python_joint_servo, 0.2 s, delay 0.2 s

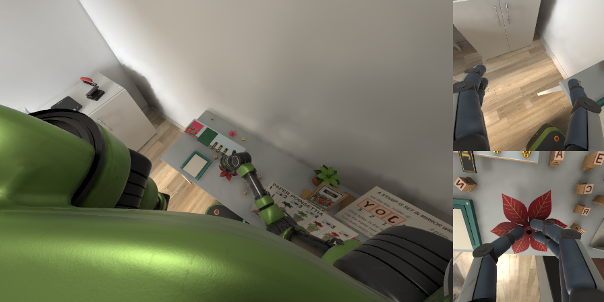R joints -41 1 87 29 -61 129, 377 95 118, 0 -3 -100, -11 -99 3, 12, tips 0 -16 145, 12 11 146, -12 15 147. L joints 102 7 94 60 -112 33, 162 690 269, 53 46 -71, 68 -73 3, 126, tips 0 75 145, 12 -74 147, -12 -74 147. Torso joints 829. Base. Camera 90 21 1013, 41 12 -90, 29 -96 0
right.servo_j([-0.715, 0.011, 1.518, 0.500, -1.058, 2.257])
right.gripper.move(0.012)
right.move_thumb(0.000, -0.016, 0.145)
right.move_index(0.012, 0.011, 0.146)
right.move_middle(-0.012, 0.015, 0.147)
left.servo_j([1.775, 0.115, 1.636, 1.048, -1.951, 0.578])
left.gripper.move(0.126)
left.move_thumb(0.000, 0.075, 0.145)
left.move_index(0.012, -0.074, 0.147)
left.move_middle(-0.012, -0.074, 0.147)
torso.move(0.829)
base.move(0.000, 0.000, 0.000)

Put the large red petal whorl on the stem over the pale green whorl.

right.servo_j([-0.500, -0.084, 1.828, 0.452, -1.242, 2.381])
right.gripper.move(0.000)
right.move_thumb(0.000, -0.009, 0.142)
right.move_index(0.012, 0.007, 0.145)
right.move_middle(-0.012, 0.007, 0.144)
left.servo_j([1.775, 0.115, 1.635, 1.047, -1.950, 0.578])
